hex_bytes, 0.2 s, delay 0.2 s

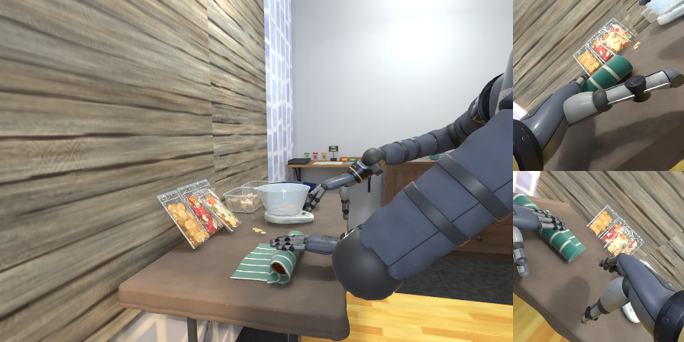R 218 251 965, -24 97 1, -97 -24 4, 96, tips 15 -12 123, 21 105 124, 4 106 125, -12 107 122, -27 101 104. L 115 353 777, -44 87 21, 78 49 -39, 96, tips 122 -1 34, 26 -144 96, 4 -153 102, -18 -146 97, -40 -125 82. Camera 337, 0 12 99, 100 3 0

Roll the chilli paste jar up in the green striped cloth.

8008008008008008000008008008008008008008008008008008008008008008007B769F8D8800800800000800800800800800800800800800800800800800800800
